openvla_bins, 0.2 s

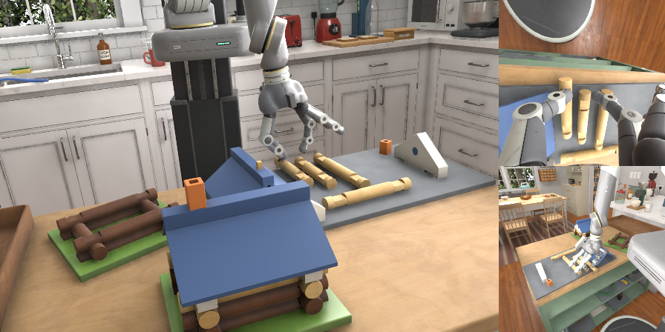R 106 -44 1052, 24 88 41, 91 -35 23, 33, tips 0 -29 176, 30 125 157, 0 27 178, -30 125 157. Base. Camera 410, -7 -93 -36

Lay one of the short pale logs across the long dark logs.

126 122 127 128 128 129 56 128 128 128 128 128 128 128 128 128 128 128 128 128 128 128
